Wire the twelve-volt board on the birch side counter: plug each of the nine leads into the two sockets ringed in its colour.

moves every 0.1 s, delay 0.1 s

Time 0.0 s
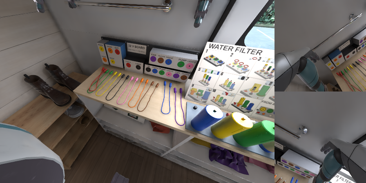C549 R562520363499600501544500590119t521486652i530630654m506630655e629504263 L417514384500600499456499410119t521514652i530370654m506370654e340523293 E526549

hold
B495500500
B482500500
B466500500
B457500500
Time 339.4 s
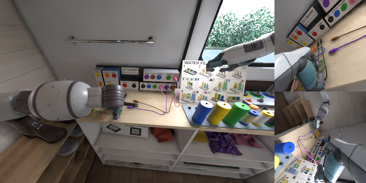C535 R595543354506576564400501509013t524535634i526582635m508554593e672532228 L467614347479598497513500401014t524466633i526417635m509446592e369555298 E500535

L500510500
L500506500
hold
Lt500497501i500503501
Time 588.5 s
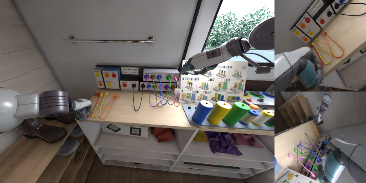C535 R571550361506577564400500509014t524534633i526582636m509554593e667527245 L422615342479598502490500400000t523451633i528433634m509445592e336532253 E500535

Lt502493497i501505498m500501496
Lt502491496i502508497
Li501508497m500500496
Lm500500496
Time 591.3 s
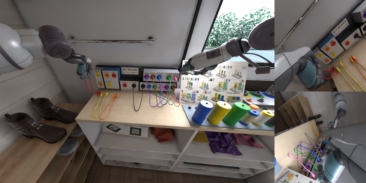C535 R571550361506577564400501509014t524534633i526582636m509554593e667527245 L422566383480598510491509401000t524450634i528434635m509444579e347515270 E500535

L500484524509500499500t501494497i501505498
L499488521510500499500t501493496i501506497
L499491520511500499500t501492496
L499493518511500499500t501490495i501507496
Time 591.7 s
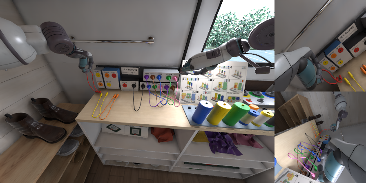C535 R571550361506577564400500509014t524534633i526582636m509554593e667527245 L422560393482596523491521403000t524450634i528434635m509444579e349515272 E500535

L499493517511500500500t502490494i502508495
L499492516511500500500e500501500
L500490514509500499500t501491495i501507496
L500487510507500499500t501490495i501508496
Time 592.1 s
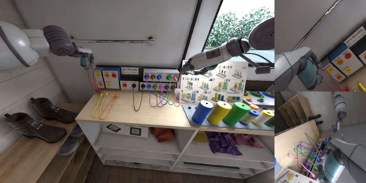C535 R571550361506577564400500509014t524534633i526582636m509554593e667527245 L422556400483592536491535407000t524450634i529434635m509444579e349516272 E500535

L500484506t501493496i500505497
L500484502t501495497i501504498
L500485500
L500488499
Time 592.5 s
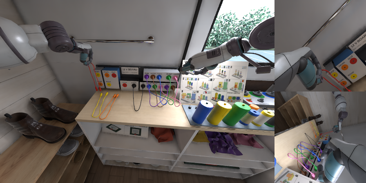C535 R571550361506577564400500509014t524534633i526582636m509554593e667527245 L422550402483591539492538408000t524450634i528434635m509444579e349515272 E500535

L500493500
hold
L500500500
hold
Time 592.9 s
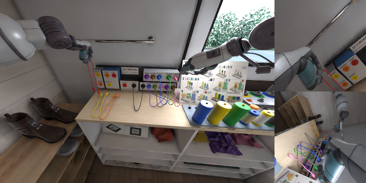C535 R571550361506577564400500509014t524534633i526582636m509554593e667527245 L422548402483591539492538408000t524450634i528434635m509444579e349514272 E500535

hold
hold
hold
hold
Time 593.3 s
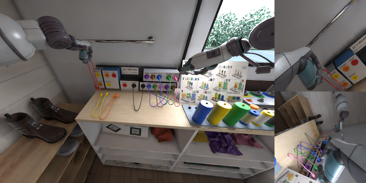C535 R571550361506577564400500509014t524534633i526582636m509554593e667527245 L422548402483591539492538408000t524450634i528434635m509444579e349514272 E500535

hold
hold
hold
hold
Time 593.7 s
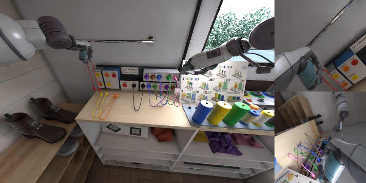C535 R571550361506577564400500509014t524534633i526582636m509554593e667527245 L422548402483591539492538408000t524450634i528434635m509444579e349514272 E500535

hold
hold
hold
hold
